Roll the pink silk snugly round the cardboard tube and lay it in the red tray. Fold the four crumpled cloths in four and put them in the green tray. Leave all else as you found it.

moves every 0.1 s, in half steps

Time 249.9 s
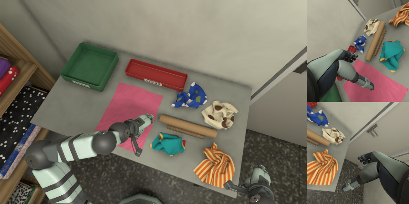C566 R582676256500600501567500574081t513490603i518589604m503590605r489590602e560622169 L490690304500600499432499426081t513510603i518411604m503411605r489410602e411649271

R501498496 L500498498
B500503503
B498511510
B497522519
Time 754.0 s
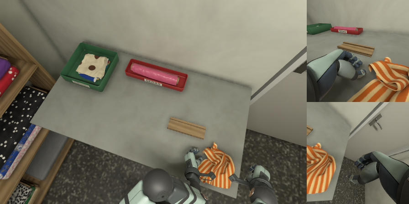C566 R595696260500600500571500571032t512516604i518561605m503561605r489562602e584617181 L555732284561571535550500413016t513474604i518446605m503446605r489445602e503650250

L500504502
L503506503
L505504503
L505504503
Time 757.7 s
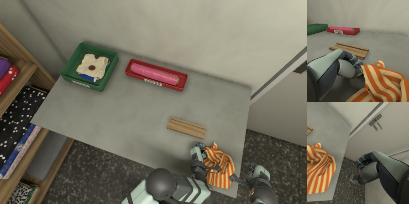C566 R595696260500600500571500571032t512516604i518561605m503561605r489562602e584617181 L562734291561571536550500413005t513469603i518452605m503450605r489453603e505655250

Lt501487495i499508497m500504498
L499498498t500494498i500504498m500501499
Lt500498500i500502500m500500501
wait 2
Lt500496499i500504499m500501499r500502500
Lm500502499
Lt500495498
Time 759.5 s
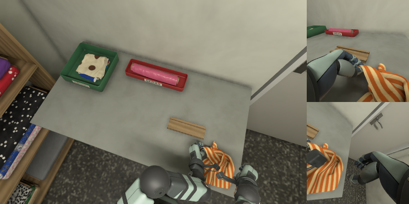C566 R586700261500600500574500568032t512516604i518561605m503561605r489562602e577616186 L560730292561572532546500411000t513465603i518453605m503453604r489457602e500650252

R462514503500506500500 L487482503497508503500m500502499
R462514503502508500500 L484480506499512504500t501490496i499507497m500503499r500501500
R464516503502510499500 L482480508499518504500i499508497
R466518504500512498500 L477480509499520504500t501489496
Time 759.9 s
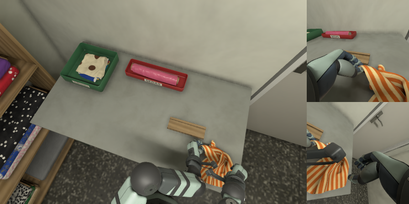C566 R578703262500600501578500563032t512516604i518561605m503561605r489562602e571616192 L557727293561575526539500408000t513466604i517453605m503453604r489458603e492645254

R468518504500512500500 L475480508501522504500
R470518503500510500500 L477478511500522506500
R468520502500510500500 L477480511499522506500t501488495i500509496
R468520502500512500500 L477480509499524506500m501503499
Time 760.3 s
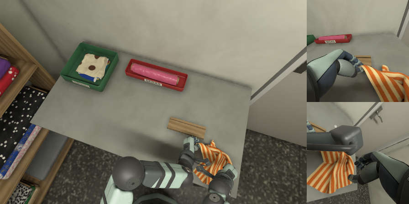C566 R570709263501600501583499555032t512516604i518561605m503561605r489562602e564618198 L552722295562578514521501402000t513466604i517453605m503454604r489458602e480640258

R468518504500512500500 L477480509499524506500
R470518505500510500500 L477478509499522504500t501487495
R470520503500510500500 L477478509499522504500i499510497m500503499
R473516501500510500500 L479482509500520506500
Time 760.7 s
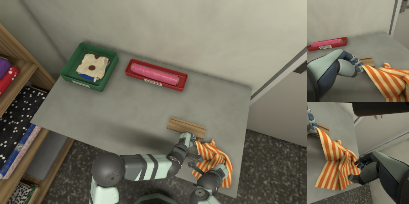C566 R563713264500600500588499548032t512516604i518561605m503561605r489562602e558621204 L547718297560580502503500400000t513465604i517453605m504454604r489458602e466638260

R475514502500510500500 L483484508501518504500t501486494i500511496
R481512501500508500500 L488488505499514504500m500503499r500501500
R489508501 L491490502500510502500
L496494499t502486494m500503499
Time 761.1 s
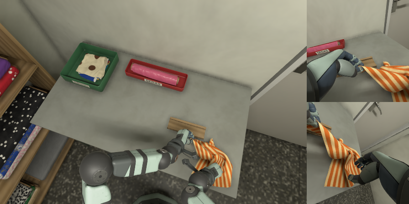C566 R559716265501600500590499543032t512516604i518561605m503561605r489562602e554623207 L544715299558581495492500400000t512464603i519455605m504455604r489459603e459638260

R499500496
hold
R500498498 L500498498
hold
hold
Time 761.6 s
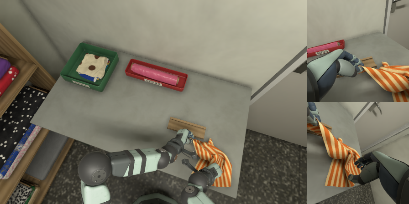C566 R559716265501600500590500543032t512516604i518561605m503561605r489562602e554623207 L544715299558581495491500400000t512463603i519455605m504455604r489459602e458638260

R502500499
L503500497
hold
hold
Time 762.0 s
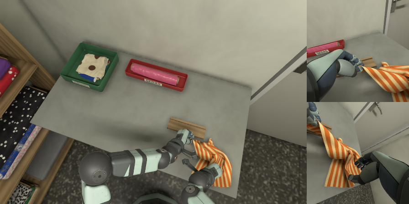C566 R559716265501600500590500543032t512516604i518561605m503561605r489562602e554623207 L544715299558581495491500400000t512463603i519455605m504455604r489459602e459638260

R501498496
hold
R499502498500498500500t500501500 L500498498500502502500
R494506499500494500500 L500498500500506502500
R491512502502486500500r500499500 L498496501500510500500
R487516503502478500500 L498498501500516500500
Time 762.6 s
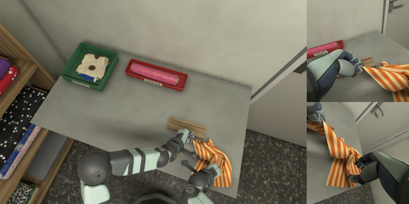C566 R558718265500600500588499548032t512517604i518561605m503561605r489562602e554623208 L544715299557582492487500401000t512463603i519455605m504455604r489459602e457638261

R483518502500476500500 L498498501500518500500
R483520504500476500500 L498498501500518500500
R484522504502476500500 L498498501500520500500
R489526503502480500500 L498498501500520500500
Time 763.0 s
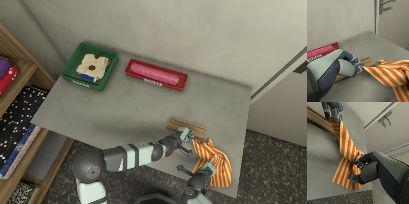C566 R554722266500600501577499563032t512517604i518561605m503561605r489562602e554624209 L543715299555582484473500404000t512463603i519455605m504455604r489459602e452641262

R491530502500486500500 L497496503502522500500
R494532500 L500496502502524500500e482518512
R494534500 L500496502500522500500
R496532501 L498498501500520500500
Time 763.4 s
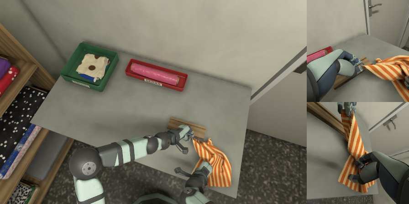C566 R553730267500600501573499568032t512517604i518561605m503561605r489561602e553628214 L543714300552582475456500410000t512463603i519455605m504455604r489459602e449644264

R498526500 L498498501500518500500
R499518498 L500498500500514500500
R499510498
L500498498500502500500
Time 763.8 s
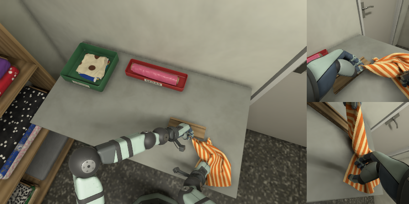C566 R552734267500600501573499568032t512517604i518561605m503561605r489561602e552631217 L542714300549582470448500415000t512463603i519455605m504455605r489459602e448645265

hold
hold
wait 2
R503504497
R503508497
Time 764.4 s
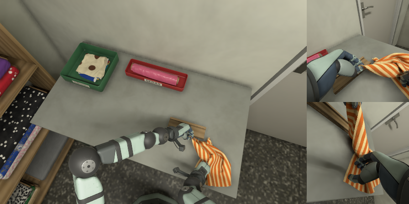C566 R552735267500600501573499568032t512517604i518561605m503561605r489561602e552631218 L542714300549582470447500415000t512463603i519455605m504455605r489459602e448645265

R503510497500500498500
R503510497
R501506496
L501498496
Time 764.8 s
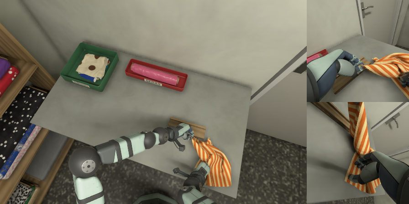C566 R553737267501600501573498568031t512517604i518561605m503561605r489561602e551632219 L542714300549582470447500415000t512463603i519455605m504455605r489459602e448645265

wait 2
Rt501500500
R500502498
R500504498
R500506498
hold
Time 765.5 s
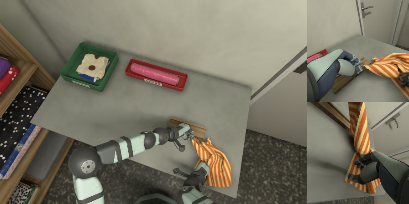C566 R552737267501600501573498568031t512517604i518561605m503561605r489561602e551632219 L542714300549582470447500415000t512463603i519455605m504455605r489459602e448645265

hold
Ri500499500
hold
Rt501501501
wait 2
Rt501502500m500499500r500499500
R501506496t501503499r500496500
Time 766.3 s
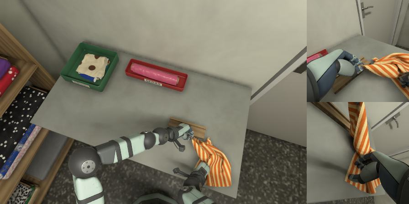C566 R552737267501600501573499568030t512518605i518561605m503561605r489561602e551632219 L542714300549582470447500415000t512463603i519455605m504455605r489459602e448645265

Rt501509498i500496499m500498499r500494500
Rt501514497i500494499m500497499
Rt501514497i500493499m500496499
R500502498500498500500t501510498
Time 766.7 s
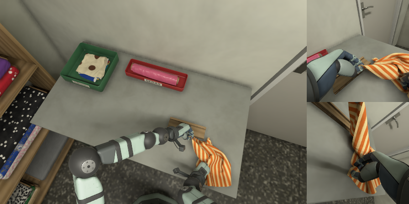C566 R553737267501600501573499568012t513531602i518555604m503557604r489555602e551632219 L542714300549582470447500415000t512463603i519455605m504455605r489459602e448645265

R501504496t501506499i500496500m500497500r500498500
Rt500504499i500496499m500497500r500497500
R499504496t500503499i500496499m500497500r500497500
Rt500503500i500496500m500497500r500497500
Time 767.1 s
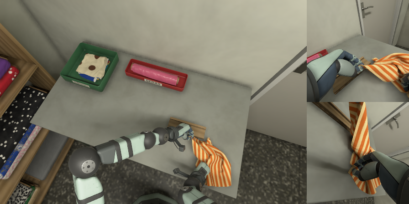C566 R553738267501600501573498569003t514536601i518550603m503553604r489552602e551632219 L542714300549582470447500415000t512463603i519455605m504455605r489459602e448645265

Rt500503500
Rt500503499i500497500m500498500r500498500
Rt500502499m500498500r500497500
Rt500501500
R499504496500500500500t501506498i499495499m500497500
Rt501507497m501497499r500499500
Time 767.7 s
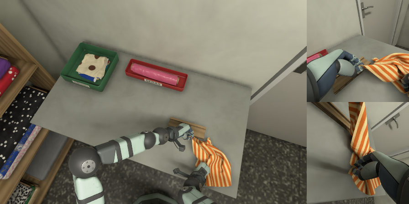C566 R553737267501600502573498568001t513536602i517549604m503551604r489549602e551632219 L542714300549582470447500415000t512463603i519455605m504455605r489459602e448645265

Rt501508497i500494498m501497499r500499500
R499504496500500500500i500494498m500497499r500498500
R499504496500500498500
Rt501508497m500497499
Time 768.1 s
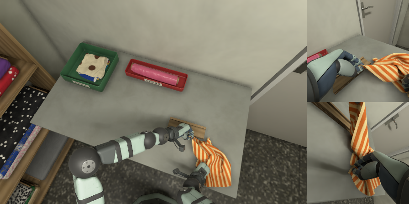C566 R553737267503600502573497568001t514536602i518549604m503550604r489547602e550633219 L542714300549582470447500415000t512463603i519455605m504455605r489459602e448645265

R499502498
Ri500493498
Rt501509497m500497499
hold
Rm500496499r500499500
hold
R500504498i499492497
Rt501509496m500496499r500499500
hold
R500494498500496500500t501510496e516500500 L498492500501500502500
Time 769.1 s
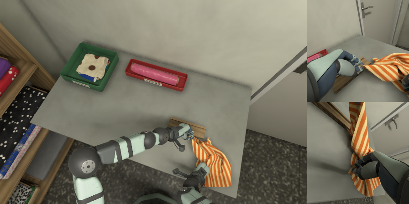C566 R552737267503600502573497568000t513537602i517549604m503549605r489545602e550633219 L542714300549582470447500415000t512463603i519455605m504455605r489459602e448645265

R503482497500490500500e536494497 L496484499503500503500
R507464498502484500500e544480482 L494470499507500506500
R509448498502480500500 L492460500509500506500
R506444500500476500500 L490458499509500506500
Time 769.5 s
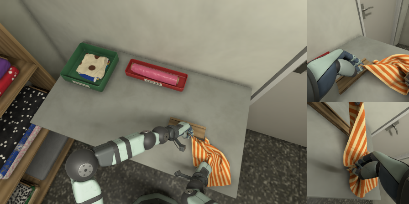C566 R554730267502600503565496576000t514537602i517549605m503549605r489545602e558628215 L541709301546585473447502415000t512463603i519455605m504455605r489459602e447641262

R506446501500476500500 L488460499508500508500
R507450504500474502500 L490464499508498508500
R509454504500472502500 L492466500506496508500
R511458505502472500500 L490468498506496508500
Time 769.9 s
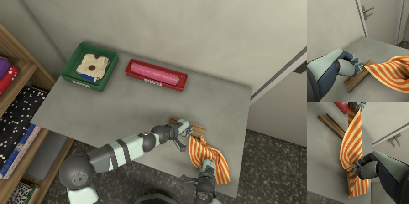C566 R555720268501600503550497586000t514537602i517549605m503549605r489545602e567622205 L538702302542588478448504415000t512463603i519455605m504455605r489459602e447635257

R511458505502472500500 L491466496506496508500
R509458504500472500500 L491468496506496508500
R509458506500472500500 L490468498506496508500
R509458506502470500500 L490468498506494508500
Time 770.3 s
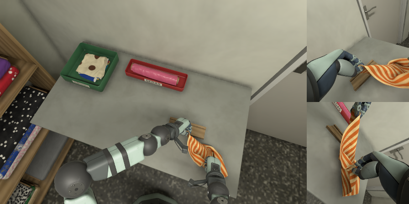C566 R557710270501600504528496596000t514537602i517549605m503548605r489545602e578620196 L536694301537592484451505413000t512463603i519455605m504455605r489459602e447630252

R509458504502470500500 L490468498506494508500
R509456506500472500500 L491468496506496508500
R507458506500472500500 L491468496507496506500
R507458506500472500500 L490470498507496506500
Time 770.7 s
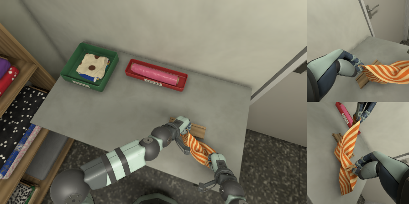C566 R559700272500600505506495600000t514537602i517549605m503548605r489545602e586621189 L534687301532594490454507411000t512463603i519455605m504455604r489459602e448626247

R509458506500472500500 L490470498506496508500
R509456506502470500500 L490468498506496508500
R509456506502470500500 L491466496506496508500
R509456506500472500500 L489468495506496508500
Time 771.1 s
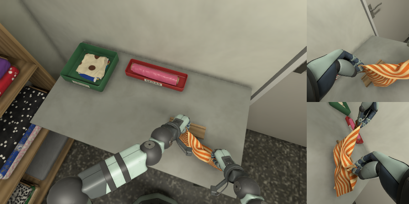C566 R561691273498600505483495598000t514537602i517549605m503548605r489545602e593622184 L532680301527596496456508410000t512462603i519455605m504455604r489459602e449622242

R506456508500472500500 L489468495506494508500
R506454510500472500500 L488466497506494508500
R508454510500472500500 L488466497506496508500
R508452508500472500500 L488466497504496507500
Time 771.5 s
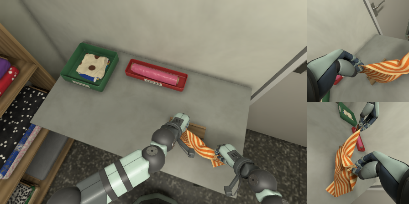C566 R563682275498600505465495594000t514537602i517549605m503548605r489545602e595623183 L529674301522598501459510409000t512462603i519455605m504455604r489459602e451619237

R506452508500472500500 L489468495504494507500
R506454510500472500500 L489468495507494506500
R506454510500472500500 L489466495507494506500
R506454510500472500500 L489466495504494507500
